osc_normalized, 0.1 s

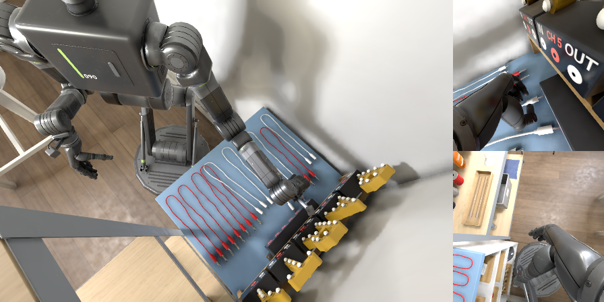R 263 -87 122, 4 69 -72, 53 -62 -57, 96, tips 15 -12 123, 21 106 124, 4 106 125, -13 107 122, -28 104 102. L 251 691 10, 17 20 -96, 77 -63 0, 10, tips 18 -29 106, 18 -65 108, 6 -43 74, -10 -40 66, -22 -39 59. Base. Camera 449 380 940, -35 -1 -94, -11 99 3

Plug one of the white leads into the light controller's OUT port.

[0.000, 0.000, 0.000, 0.000, 0.000, 0.000, -1.00, 0.000, 0.000, 0.000, 0.000, 0.000, 0.000, 0.000, 0.000, 0.000, 0.000, 0.000, 0.000, 0.000, 0.000, 0.000, 0.002, 0.004, -0.024, 0.002, 0.006, 0.000, 0.79, 0.000, 0.000, 0.000, 0.000, 0.000, 0.000, 0.000, 0.000, 0.000, 0.000, 0.000, 0.000, 0.000, 0.000, 0.000, 0.000, 0.000, 0.000]
